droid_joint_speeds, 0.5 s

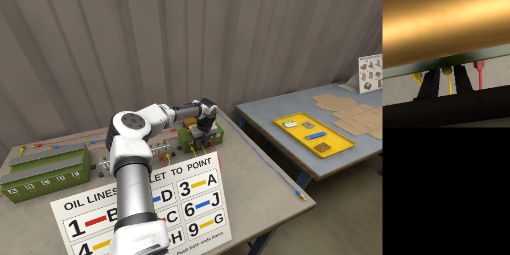R joints -3 102 113 72 -103 -70 -67, 805 -310 52, 12 0 -99, 1 -100 0, 23. Torso joints 676. Base. Camera 250 -32 631, 74 -30 -61, -37 -93 0

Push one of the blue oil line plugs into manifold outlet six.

[-0.03, 0.13, -0.09, 0.03, -0.11, -0.11, 0.21, 0.79, -0.001, 0.000, 0.000, 0.000]
